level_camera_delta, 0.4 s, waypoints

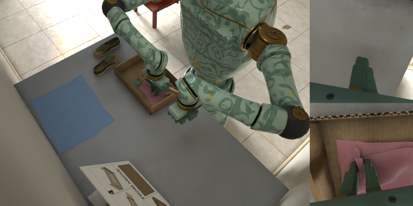R 19 898 610, 1 100 1, -74 0 67, 13. L 113 792 415, 0 100 0, 80 0 60, 0. Base. Camera 926, 2 85 52, 100 -2 0

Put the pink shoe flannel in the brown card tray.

R500502499500500500532 L500500500499500500500 B500500500
